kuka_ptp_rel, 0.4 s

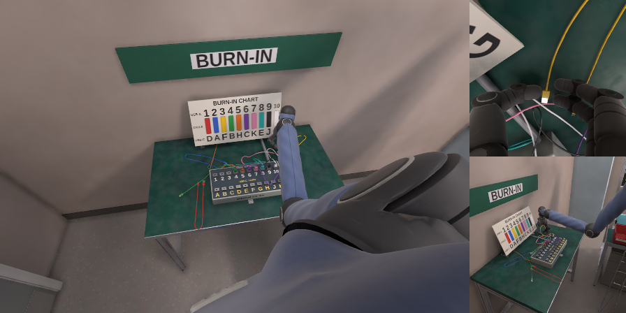R joints 17 16 35 76 10 -99 102, 649 -745 14, -2 -1 -100, -87 -50 2, 19, tips 0 -22 158, 15 20 160, -15 20 160. Torso joints 941. Base. Head -35 50. Camera 119 -52 952, 52 -36 -77, -57 -82 0

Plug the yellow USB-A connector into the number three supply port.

PTP_REL {A1 0.00, A2 -0.14, A3 0.01, A4 -0.64, A5 0.02, A6 0.71, A7 -0.17}
GRIP(19.8)
